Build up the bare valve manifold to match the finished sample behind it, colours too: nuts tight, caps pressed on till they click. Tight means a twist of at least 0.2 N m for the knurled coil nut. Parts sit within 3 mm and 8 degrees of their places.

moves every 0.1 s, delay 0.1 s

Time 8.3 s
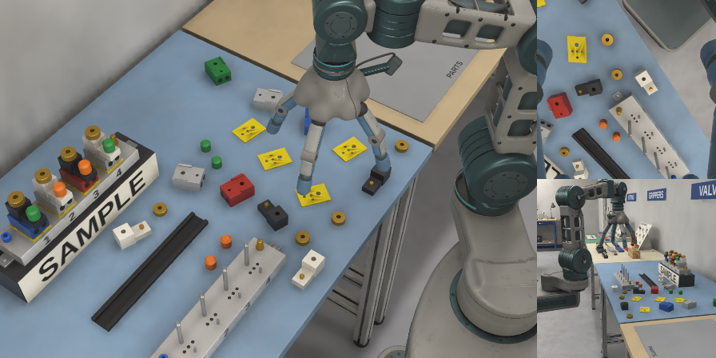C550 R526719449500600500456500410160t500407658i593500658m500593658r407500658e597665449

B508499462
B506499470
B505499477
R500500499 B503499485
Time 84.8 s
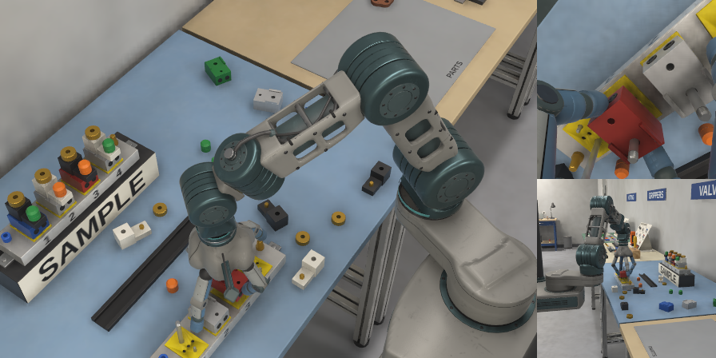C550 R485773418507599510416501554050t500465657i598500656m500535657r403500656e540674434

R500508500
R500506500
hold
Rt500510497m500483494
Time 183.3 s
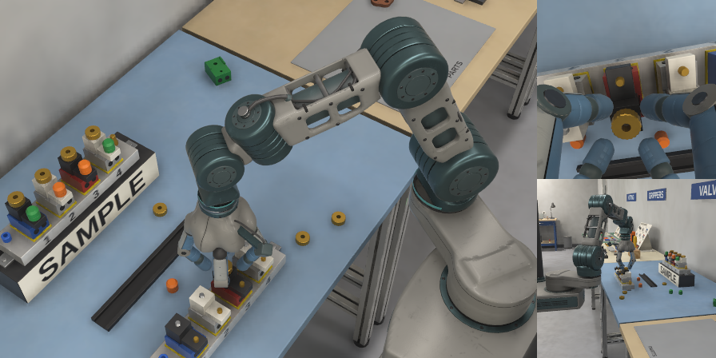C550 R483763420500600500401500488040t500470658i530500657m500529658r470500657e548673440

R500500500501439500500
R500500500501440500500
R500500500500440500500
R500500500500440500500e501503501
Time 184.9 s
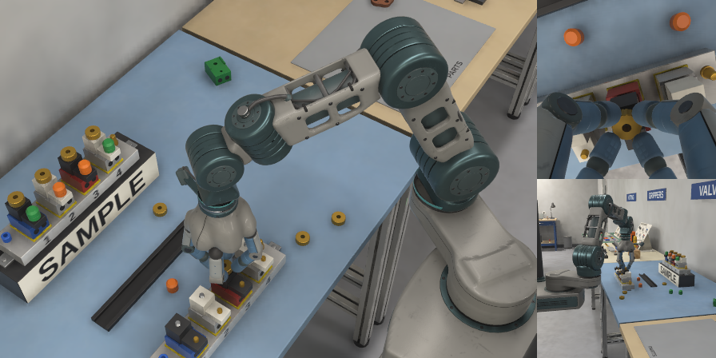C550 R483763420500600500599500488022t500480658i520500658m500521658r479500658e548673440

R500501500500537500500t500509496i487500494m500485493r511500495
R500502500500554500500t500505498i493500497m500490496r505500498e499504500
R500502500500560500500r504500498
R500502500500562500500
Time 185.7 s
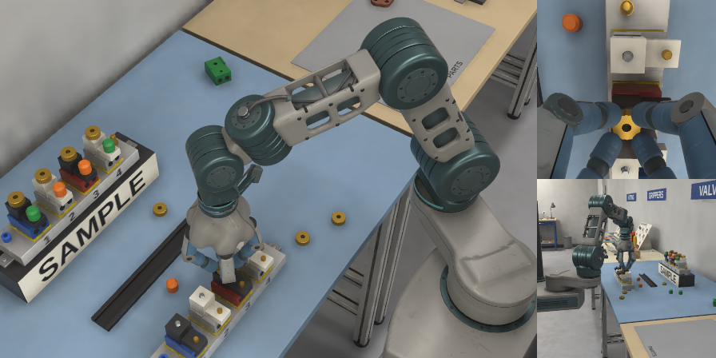C550 R483763420500600500509500400021t500481658i519500657m500520658r480500657e548673440

R500502500500561500500
R499502500500561500500e501503501
R499502500500562500500
R500502500500562500500
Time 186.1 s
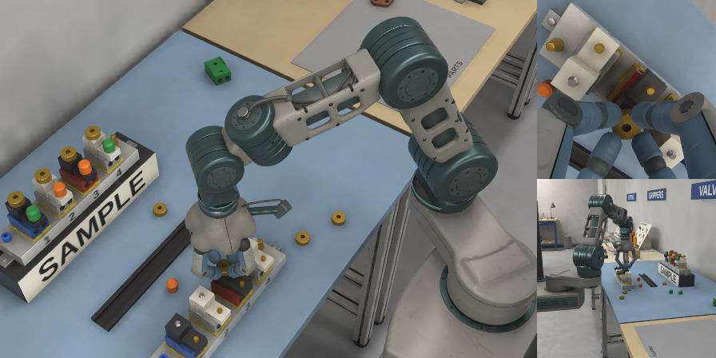C550 R483763420500600500428500431021t500481658i519500657m500520658r480500657e548673440

R499502500500561500500
R500502500500561500500
R500502500499561501500
R500502500500561500500
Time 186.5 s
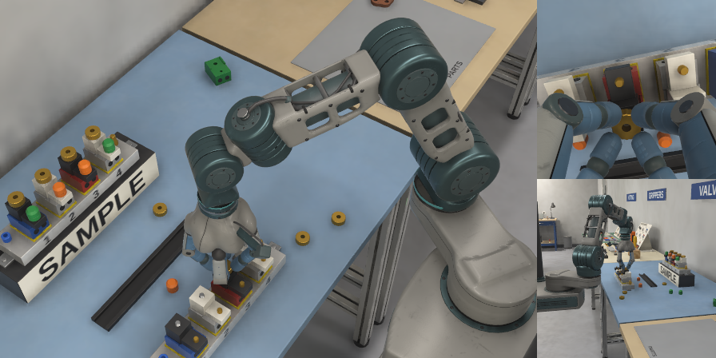C550 R483763420500600501401500514021t500481658i519500657m500520658r480500657e548673440

R500502500500561500500
R500502500500561500500
R500501501500561500500e500502501
R500502501500562500500
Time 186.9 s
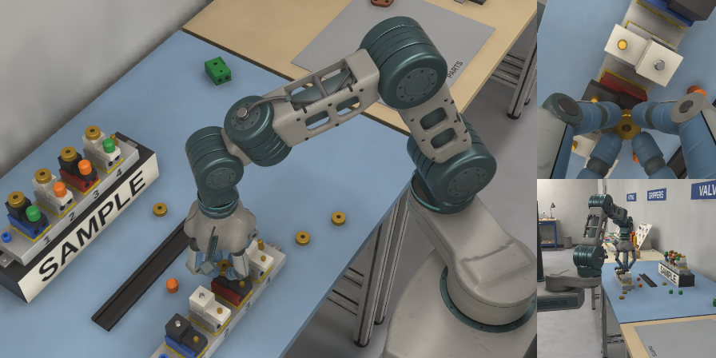C550 R483763419500600500449500586021t500481658i519500657m500520658r480500657e547672440

R500502500500562500500
R500502500500561500500t500503499i497500499m500495498r502500500
R500501500500561500500t500499500i501500500m500499500r499500500
R500501500500535500500t500498500i502500500m500502500r498500500
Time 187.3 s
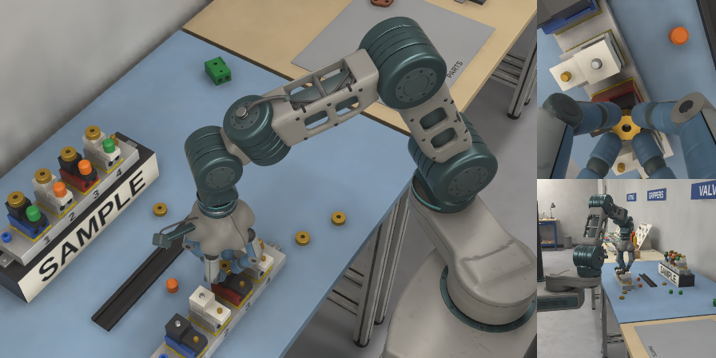C550 R483763420500600500546500589021t500480658i520500657m500521658r480500657e547672440

R500500500500487500500t500496500i504500500m500504500r496500500
R500500500500452500500t500490500i510500500m500510499r489500500
R500500500500441500500i510500500m500509499
R500499500500440500500i506500500m500506499r495500500e502503501
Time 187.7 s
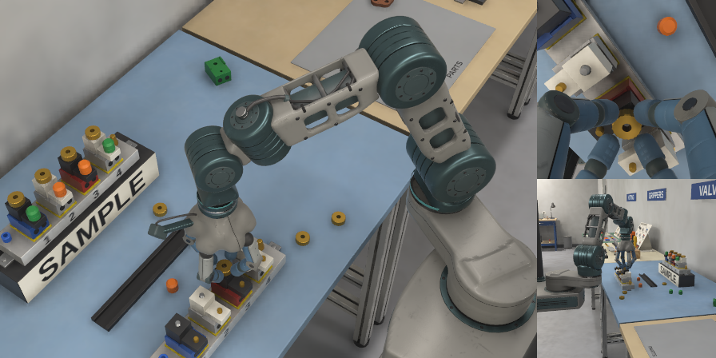C550 R483763419500600500522500598035t500473658i526500658m500527658r473500657e547672440

R500499500500439500500t500499500m500501500
R501500501500439500500
R500501500499440500500m500499500r500500501
R500500500500440500500
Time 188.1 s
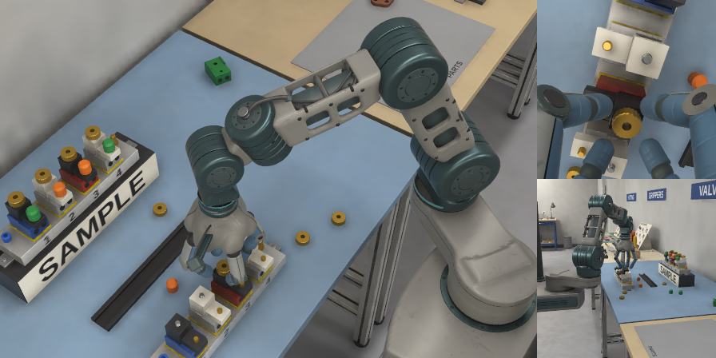C550 R483763420500600500446500584041t500470658i530500658m500530658r470500657e548673440

R500500500500440500500
R500500500500440500500
R500500500500440500500
R500500500500439500500
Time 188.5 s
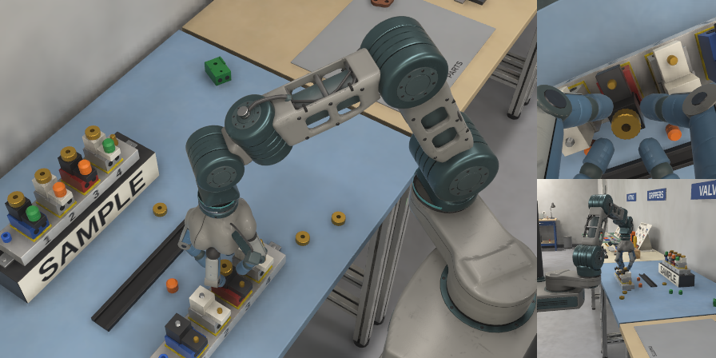C550 R483763420500600500401500511040t500470658i530500658m500530658r470500658e548672440

R500500500501439500500e501504500
R500500500501440500500
R501500500500440500500
R500500500500440500500
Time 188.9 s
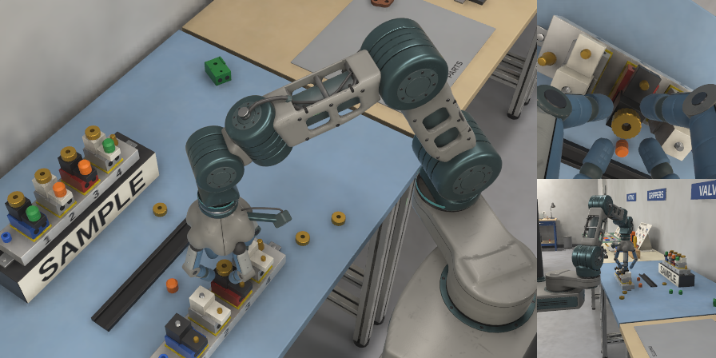C550 R483763420500600500430500429040t500470658i530500658m500530658r470500658e548673440

R499500500500440500500
R500499500500440500500
R500500500501440500500
R500500500501440500500
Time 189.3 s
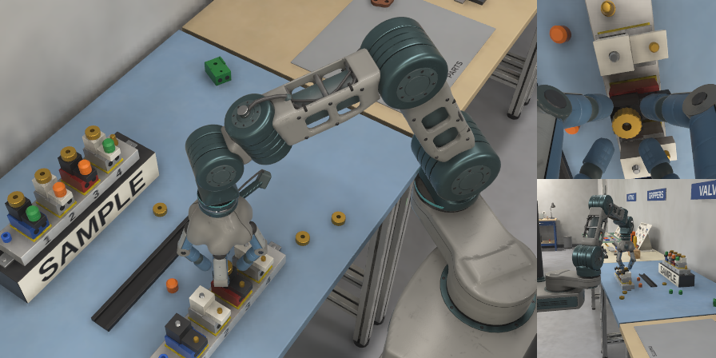C550 R483763420500600499512499401040t500470658i530500658m500530658r470500658e548673441

R500500500500440500500
R500500500500439500500t500513500i488500500m500487500r513500500
R500500500500439500500
R500500500500453500500t500507500i488500500r512500500
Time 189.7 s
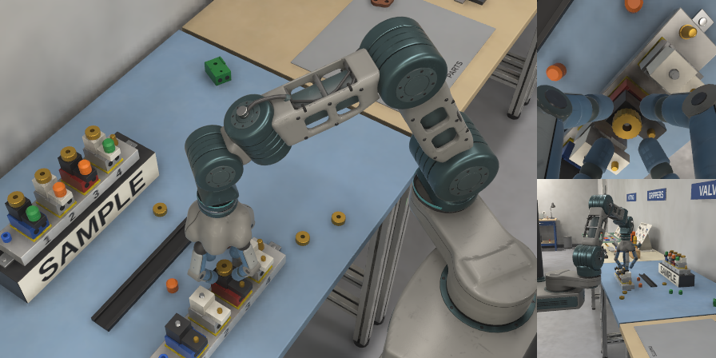C550 R483763420500600500585500448036t500473658i528500658m500528658r472500658e548673440

R501500500500477500500t500503499m500497499r506500499e502503501
Rt500505498i496500498m500494497r505500498
Rt500509496i492500495m500490495r508500495
R500501500m500491496
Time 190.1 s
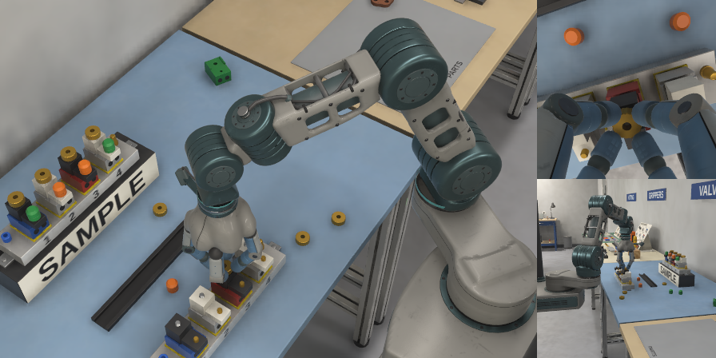C550 R483762420500600500599500488021t500480658i520500659m500520658r480500659e548673440

R500501500500514500500t500507497
R500502500500538500500i494500497
R500503500500555500500i496500498r505500498
R501503500500561500500
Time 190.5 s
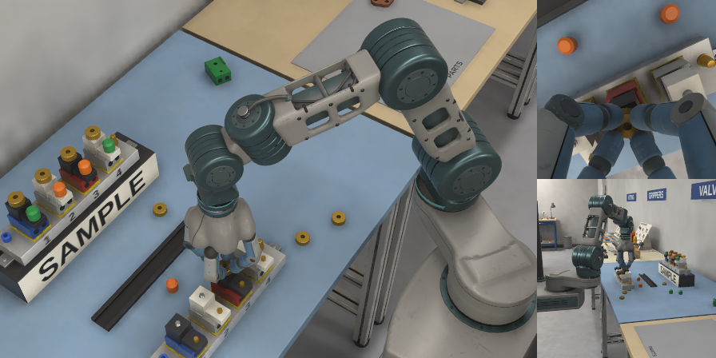C550 R483762420500600500593500464017t500483657i517500656m500518657r483500656e548673440

R501503500500561500500
R500503500500561500500
R500503500500562499500
R500503500500562499500e498503500
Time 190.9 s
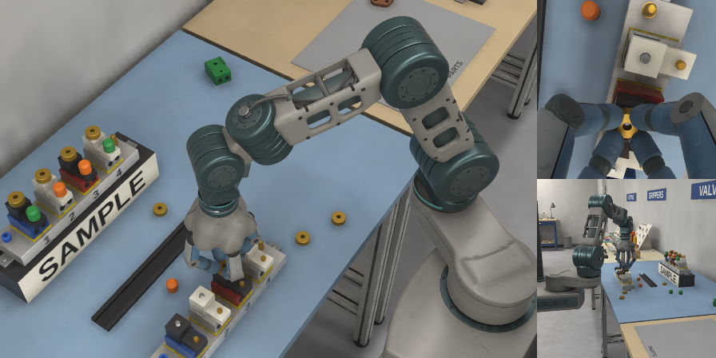C550 R483762420499600500531500405017t500483657i517500656m500518657r483500656e548672440

R500503500500561500500
R500503500500561500500
R500503499500562500500
R500502499500562500500
